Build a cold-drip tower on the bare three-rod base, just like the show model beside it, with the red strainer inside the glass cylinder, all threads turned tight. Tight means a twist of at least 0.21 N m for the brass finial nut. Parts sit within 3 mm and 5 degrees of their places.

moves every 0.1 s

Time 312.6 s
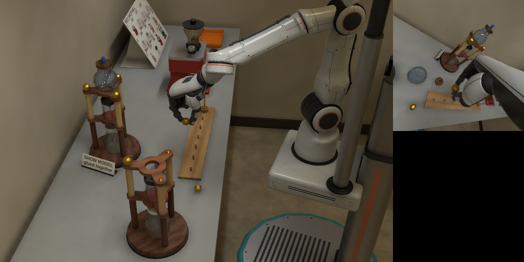C536 R488744604504599511410499543011t522544676i522587678m509564590r486561580l468559573e613650610

R480475457497481501500
R481476456497480501500
R482477456497480501500
R483478457497481501500
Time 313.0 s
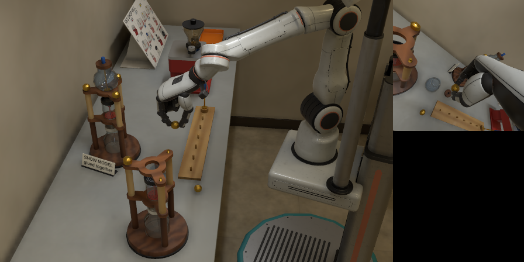C536 R480734585501600510401499515011t522544676i522587678m509564590r486561580l468559573e610650610

R483479455497481500500
R484480454496481500500
R486482452496481500500
R488483452496481501500
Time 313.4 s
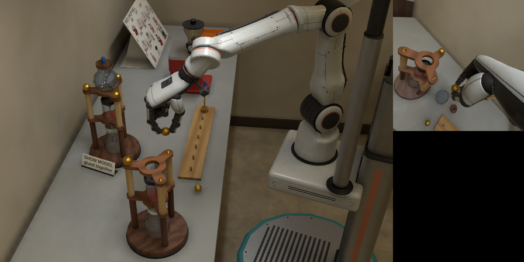C536 R473726564500600507401501487011t522544676i522587678m509564590r486561580l468559573e602650607

R490485450496481501500
R493487449496482500500
R496491447496484500500
R498495446496485500500t502510498m500500499l501501499
